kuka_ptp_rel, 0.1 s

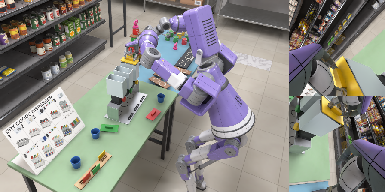R joints 149 60 -110 100 97 -52 -22, 587 -241 310, 31 -22 -92, 57 82 0, 38, tips 15 10 125, 15 83 126, 6 44 74, -10 40 66. L joints 140 -2 -98 68 68 -97 65, 603 -34 327, 1 38 -93, -99 -11 -5, 29, tips 15 -16 124, 15 -75 125, 7 -45 63, -10 -43 55. Torso joints 389. Base. Camera -162 1286 1248, 34 -70 -63, -89 -46 3

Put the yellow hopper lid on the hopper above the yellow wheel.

R: GRIP(38.3)
L: PTP_REL {A1 -0.51, A2 -0.04, A3 0.70, A4 0.23, A5 -0.69, A6 -0.58, A7 0.12}
L: GRIP(14.1)
